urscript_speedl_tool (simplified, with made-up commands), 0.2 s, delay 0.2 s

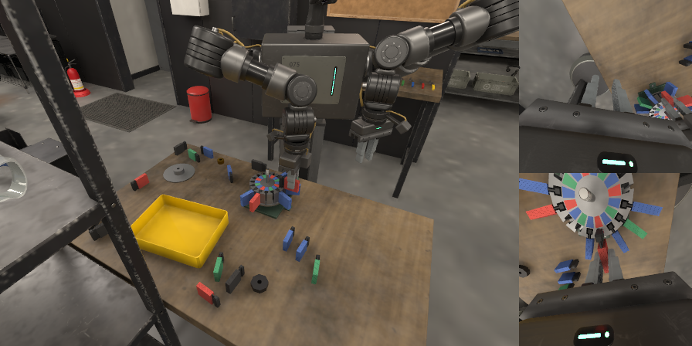R 95 531 654, 0 100 0, 48 0 88, 11. L 306 459 686, 0 100 -1, -92 0 -40, 25. Base. Camera 641, -1 60 80, 100 1 0

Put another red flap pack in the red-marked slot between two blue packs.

right: speedl(in_tool([0.000, 0.001, 0.074, 0.00, 0.00, 0.00]), a=5)
right: rq_move(255)
left: speedl(in_tool([0.000, 0.000, 0.000, 0.00, 0.00, 0.00]), a=5)
left: rq_move(198)
set_base([0.000, 0.000, 0.00])
